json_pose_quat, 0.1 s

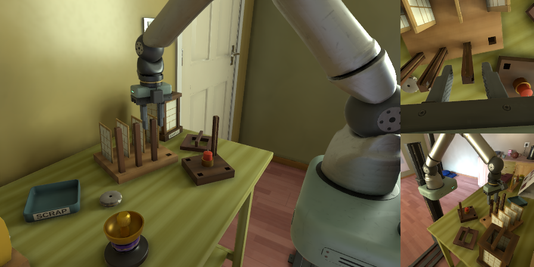R 593 38 153, 0 0 -100, -43 -90 0, 40. Base. Camera 122 605 442, 43 -81 -40, -87 -49 4
{"arm": {"position": [0.593, 0.038, 0.153], "rotation": [0.002, 0.975, -0.222, 0.001], "gripper": 0.040}, "base": [0.000, 0.000, 0.000]}

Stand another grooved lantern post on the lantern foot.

{"arm": {"position": [0.593, 0.037, 0.137], "gripper": 0.000}}
